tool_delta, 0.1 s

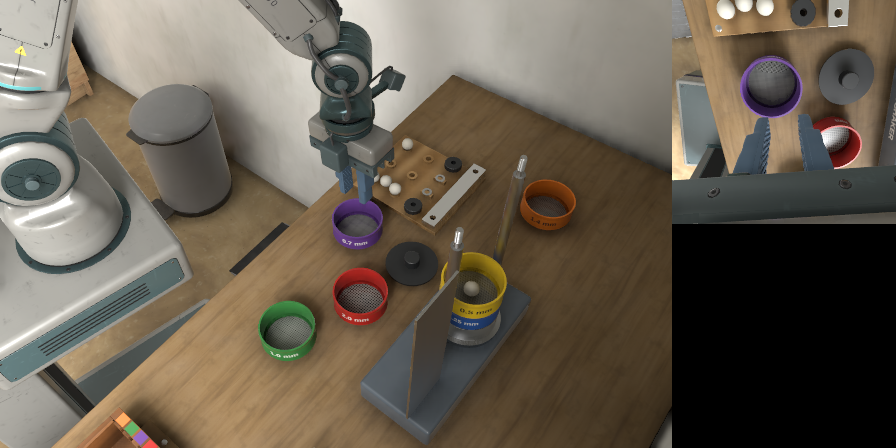R -9 697 600, 4 100 -4, 77 -6 -64, 25. Base. Camera 822, -4 79 61, 100 5 0

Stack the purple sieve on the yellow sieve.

R510461525506500500500 B500500500
